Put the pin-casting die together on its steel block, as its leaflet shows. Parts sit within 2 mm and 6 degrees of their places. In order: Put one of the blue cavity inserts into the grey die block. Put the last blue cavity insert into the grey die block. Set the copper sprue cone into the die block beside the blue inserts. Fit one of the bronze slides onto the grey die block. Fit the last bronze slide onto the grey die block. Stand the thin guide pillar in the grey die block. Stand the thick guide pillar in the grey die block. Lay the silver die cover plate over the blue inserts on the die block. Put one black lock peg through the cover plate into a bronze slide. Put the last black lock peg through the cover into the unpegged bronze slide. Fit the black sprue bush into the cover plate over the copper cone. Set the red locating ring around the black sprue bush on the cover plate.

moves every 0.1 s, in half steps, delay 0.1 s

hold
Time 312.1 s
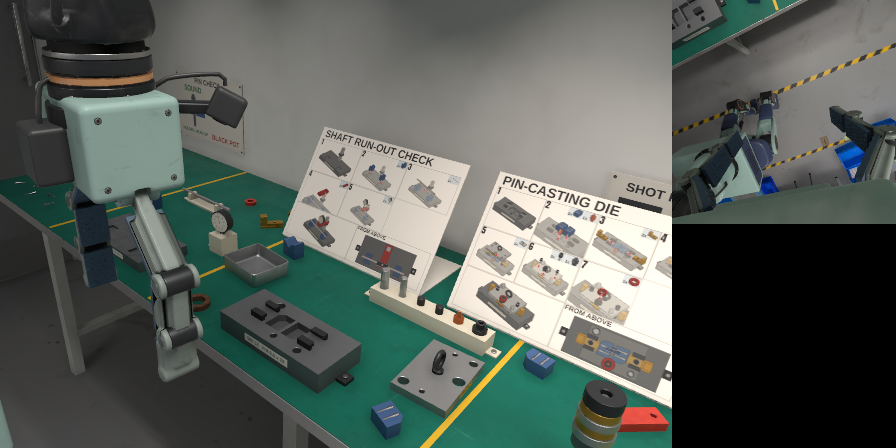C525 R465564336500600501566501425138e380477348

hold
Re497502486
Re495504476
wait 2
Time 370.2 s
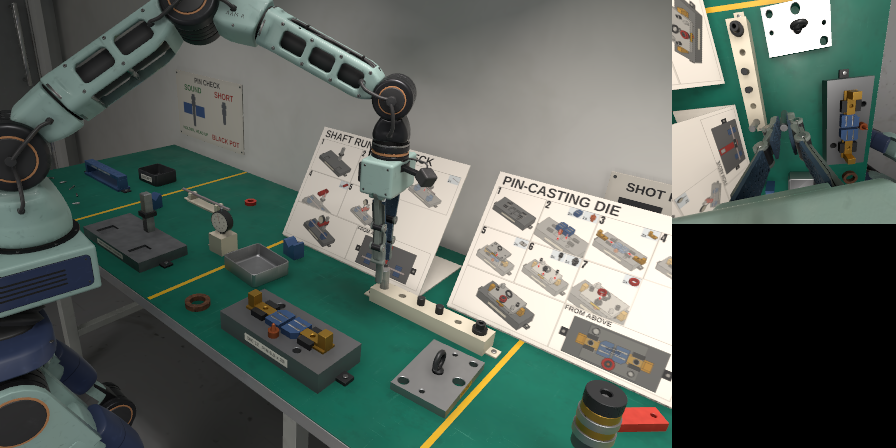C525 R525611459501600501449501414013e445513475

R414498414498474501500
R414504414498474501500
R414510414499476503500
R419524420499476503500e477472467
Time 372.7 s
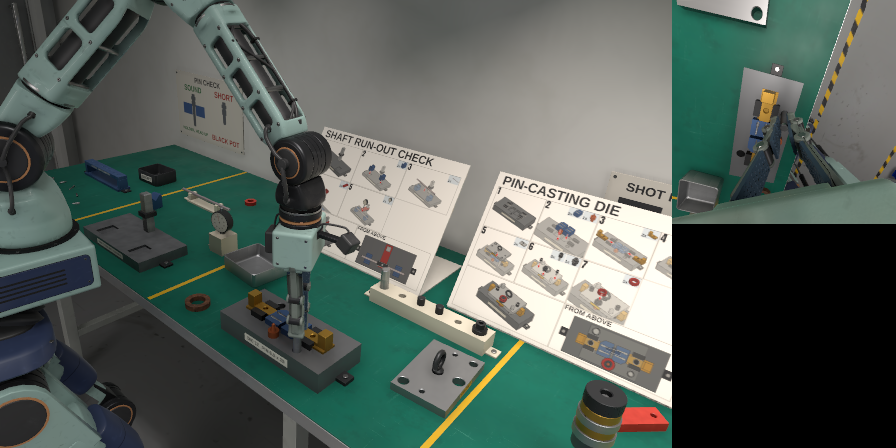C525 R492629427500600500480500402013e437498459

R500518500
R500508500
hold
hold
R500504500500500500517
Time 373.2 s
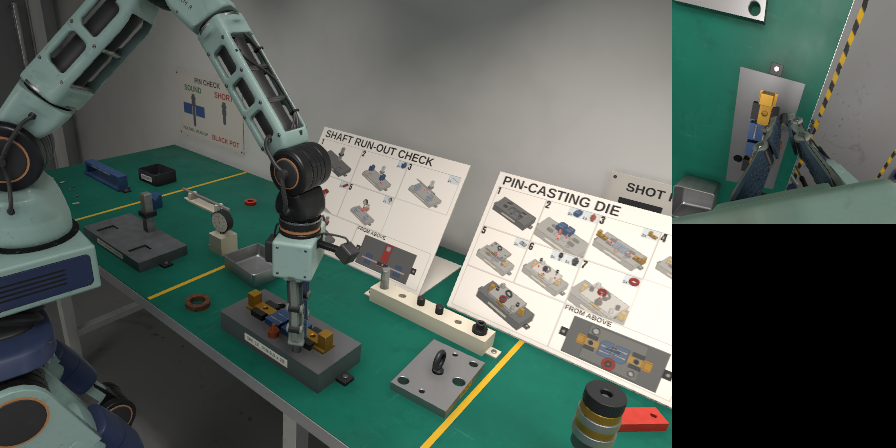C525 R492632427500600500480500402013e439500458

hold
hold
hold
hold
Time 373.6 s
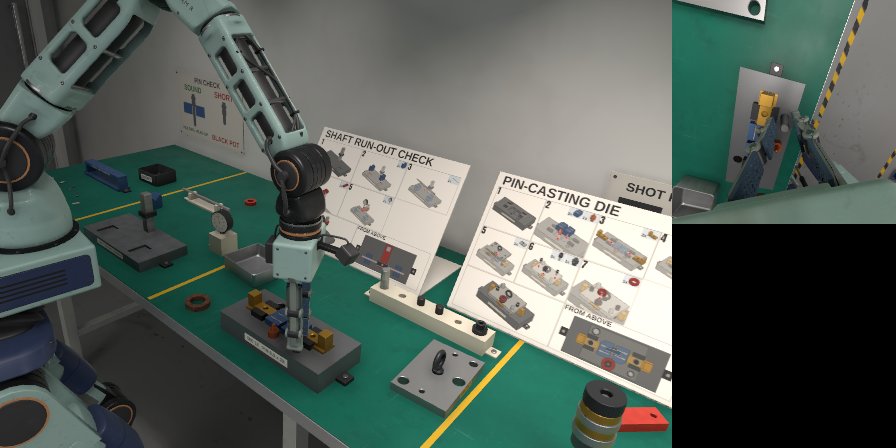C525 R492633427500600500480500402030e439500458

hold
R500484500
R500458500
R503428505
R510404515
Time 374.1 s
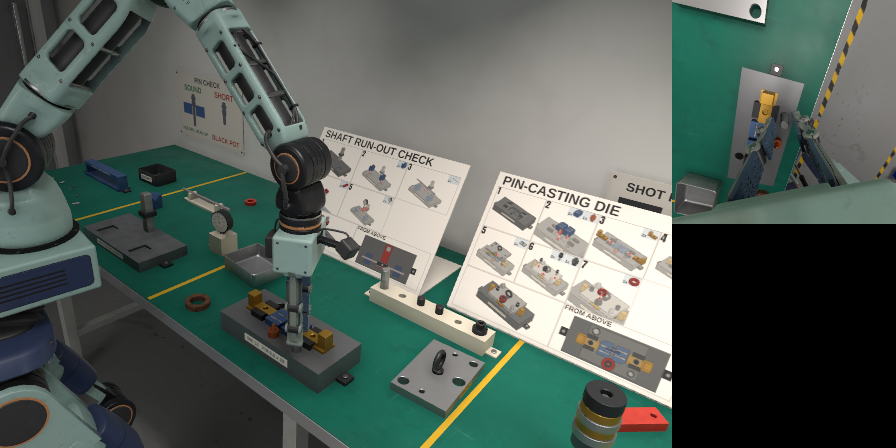C525 R492628427500600500480500402030e437498458

R527412536
R548454565
R567494589
R572516598
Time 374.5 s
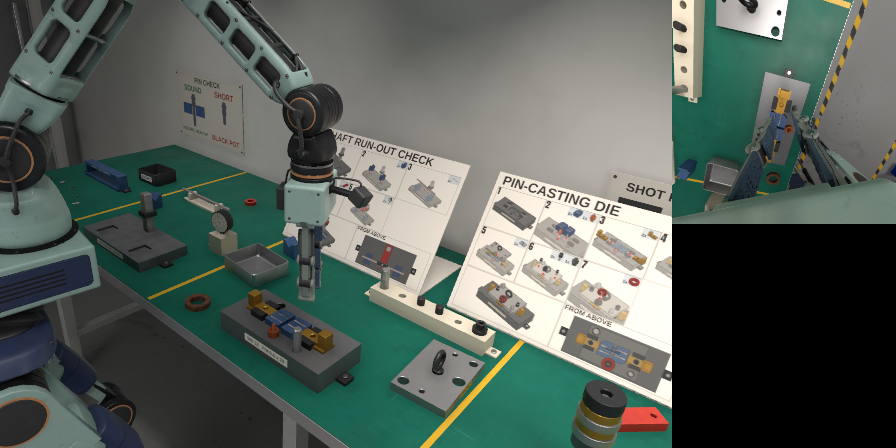C525 R498612435500600501480501402030e430494462

R572522598e542548548
R571522596e541552546
R571522596e538554539
R572522598e539560537
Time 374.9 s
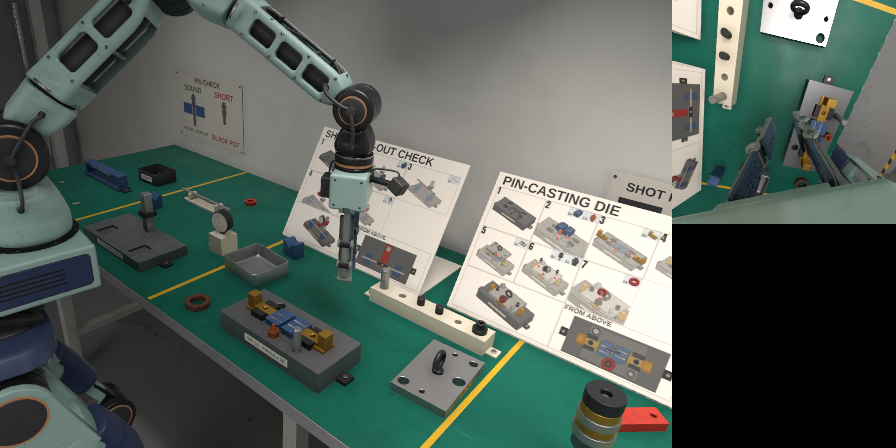C525 R514616455499600500480500402030e439504472

R570522595e539564532
R567522594e539570528
R556526575e534564519
R536532549e526548512
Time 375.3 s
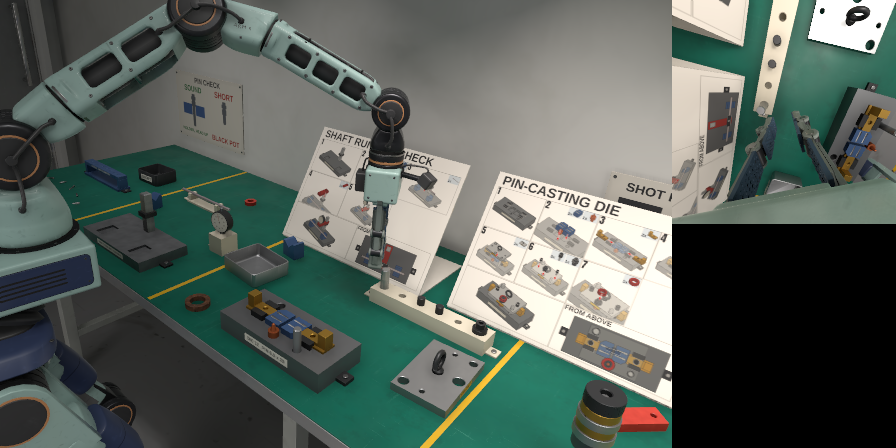C525 R529620476499600500480499402030e448518479

R518526522e513526504
Re503506501
R503500501
hold
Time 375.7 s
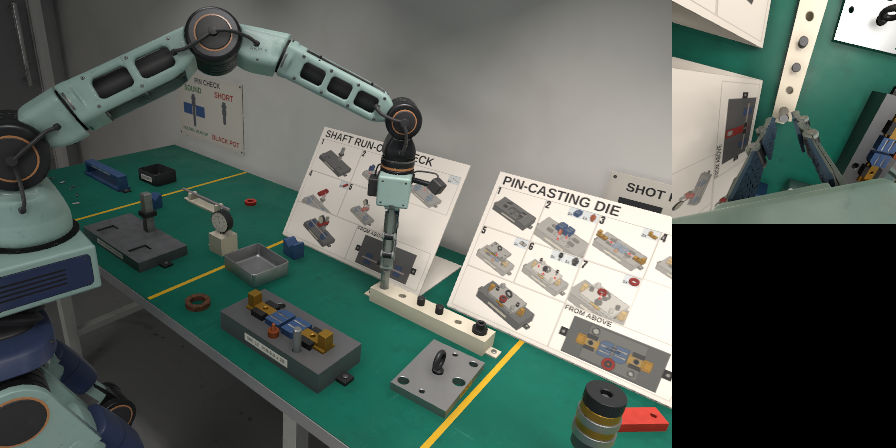C525 R534626483499600500480500402030e451526481

hold
hold
R499500498
hold
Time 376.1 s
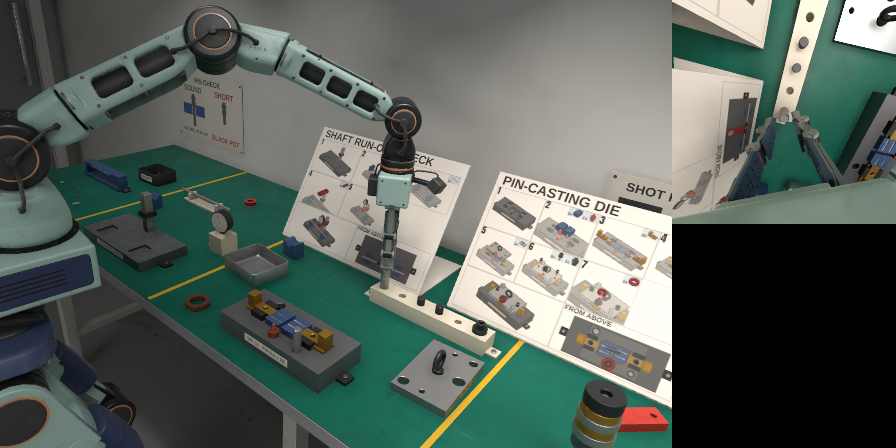C525 R534625483500600500480500402030e451526481

hold
hold
R500510500
R500520500
R500532500
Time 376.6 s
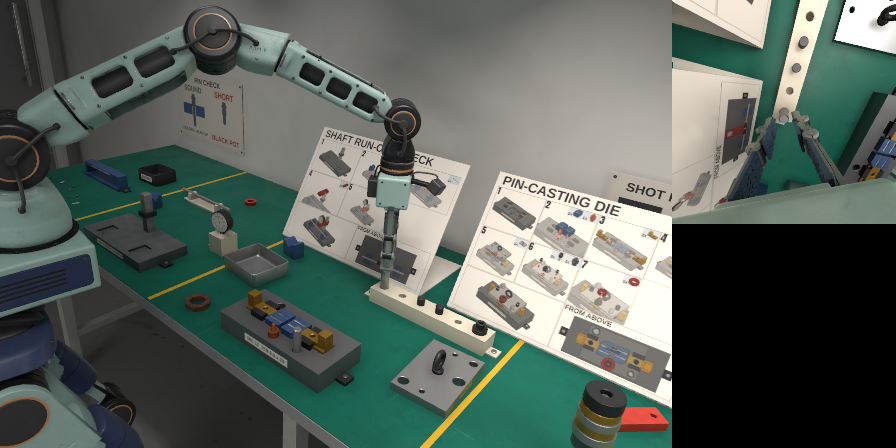C525 R534627483500600500480500402030e451526481

R500536500
R498532501
R500524500
R500512500
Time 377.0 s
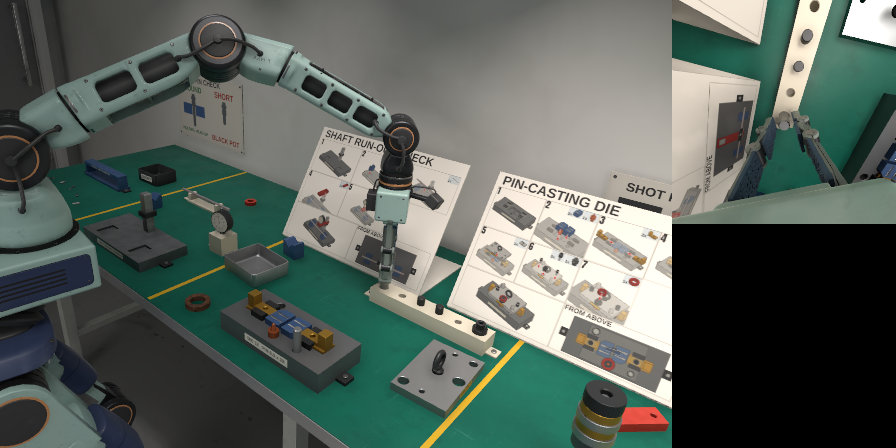C525 R534634483499600500480500402030e453529481

hold
hold
R500500500502500499478
hold
hold
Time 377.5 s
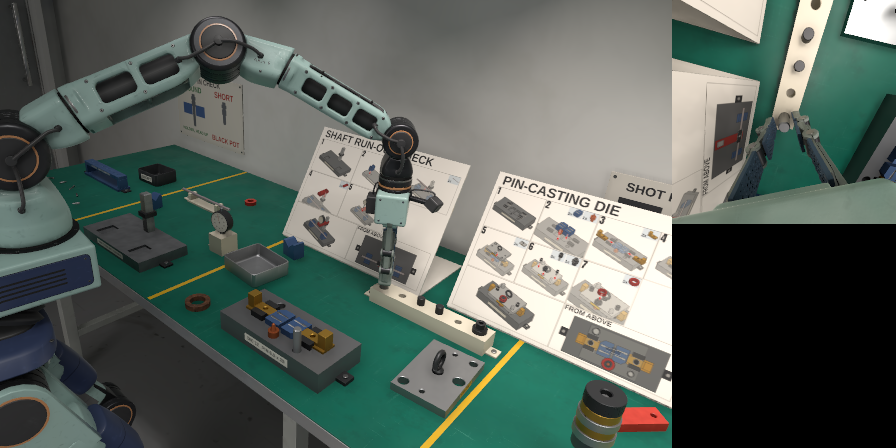C525 R534635483500600501480501402029e453530481

hold
hold
hold
R500496500
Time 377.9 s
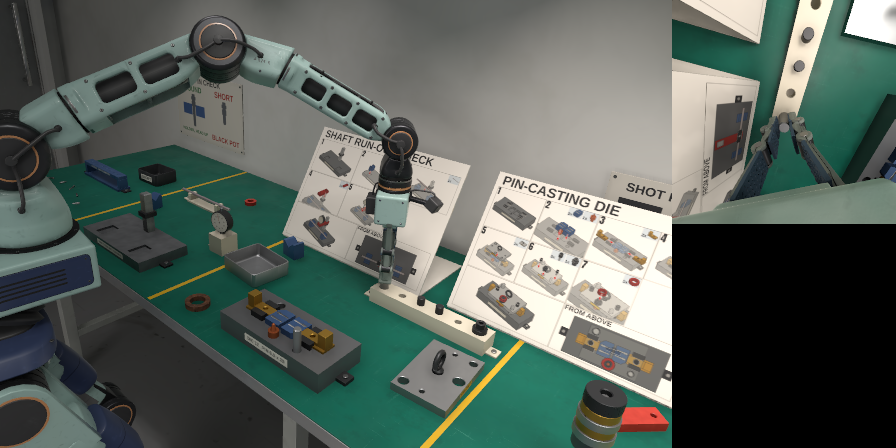C525 R534635483500600501480501402017e453529481

R500484500
R500468500
R499458498
R492454497498498501500
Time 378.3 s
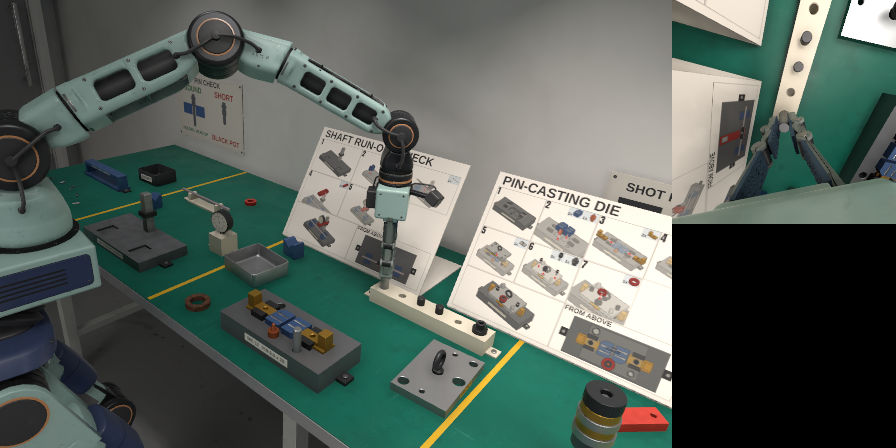C525 R534630483500600501480501402017e452528481

R468450485498490501500
R442448473500482500500
R419454460500476500500
R405468454499472503500e436418488
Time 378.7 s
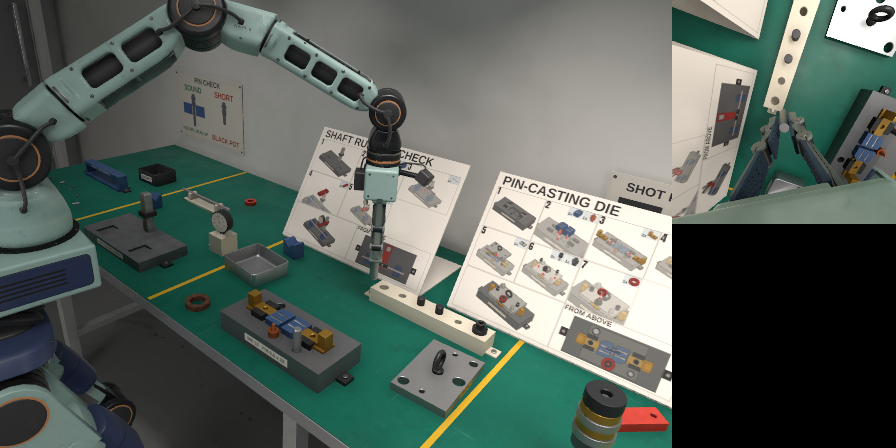C525 R525620479501600501490501401017e446516480

R401482454499472503500
R401488454499472503500
R398492453499470503500
R398500453499470503500
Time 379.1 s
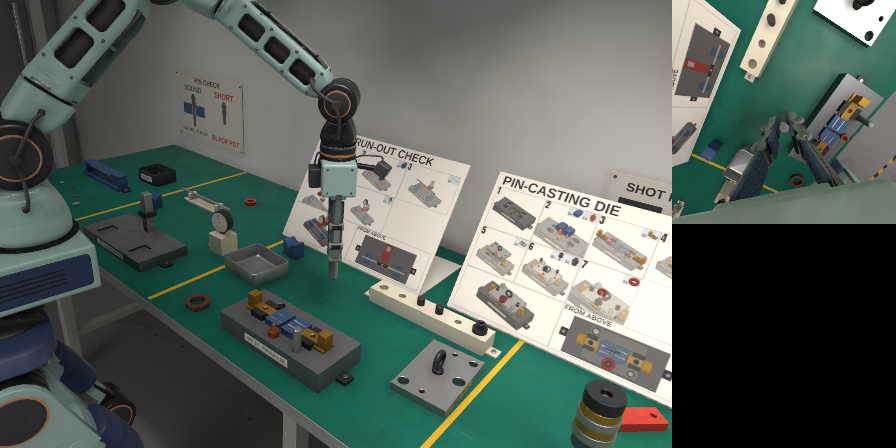C525 R503616469501600501511501401017e431499475

R404512456499472503500
R419526460499476503500
R449536474499484503500
R476536488499492503500
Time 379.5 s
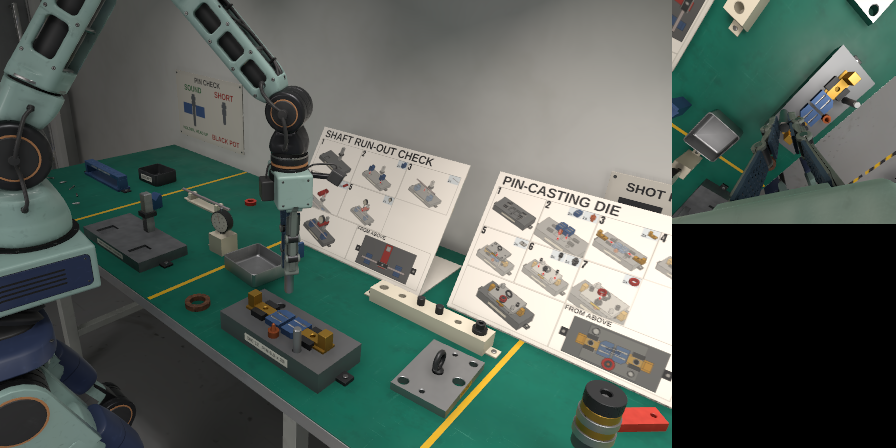C525 R484620460500600501530501405017e421489468

R494522496
hold
hold
R501500502
